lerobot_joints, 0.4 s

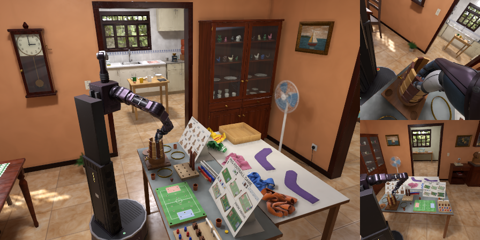R joints 38 80 -86 100 -52 41 99, 271 -290 236, -26 10 -96, 35 94 0, 3, tips 15 35 104, 18 53 104, 4 49 102, -9 34 56, -18 33 50. Torso joints 926. Base. Camera -905 -1555 1127, 70 61 -38, 65 -76 -2
{"j1.pos": 37.9, "j2.pos": 79.8, "j3.pos": -85.8, "j4.pos": 99.6, "j5.pos": -52.2, "j6.pos": 41.1, "j7.pos": 99.1, "grip.pos": 4, "thumb_x.pos": 14.6, "thumb_y.pos": 35.0, "thumb_z.pos": 104.1, "index_x.pos": 18.3, "index_y.pos": 52.6, "index_z.pos": 104.3, "middle_x.pos": 4.0, "middle_y.pos": 49.4, "middle_z.pos": 102.3, "ring_x.pos": -8.6, "ring_y.pos": 33.5, "ring_z.pos": 55.8, "little_x.pos": -18.1, "little_y.pos": 33.2, "little_z.pos": 50.3, "t1.pos": 926.3, "forward.pos": 0.0, "left.pos": 0.0, "turn_left.pos": 0.0}

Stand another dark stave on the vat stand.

{"j1.pos": 38.5, "j2.pos": 79.1, "j3.pos": -85.9, "j4.pos": 100.1, "j5.pos": -53.4, "j6.pos": 40.7, "j7.pos": 100.9, "grip.pos": 0, "thumb_x.pos": 14.5, "thumb_y.pos": 49.6, "thumb_z.pos": 98.1, "index_x.pos": 18.1, "index_y.pos": 47.7, "index_z.pos": 102.9, "middle_x.pos": 3.5, "middle_y.pos": 44.1, "middle_z.pos": 100.2, "ring_x.pos": -8.6, "ring_y.pos": 33.6, "ring_z.pos": 55.8, "little_x.pos": -17.8, "little_y.pos": 32.8, "little_z.pos": 50.9, "t1.pos": 926.3, "forward.pos": 0.1, "left.pos": -0.1, "turn_left.pos": 0.0}
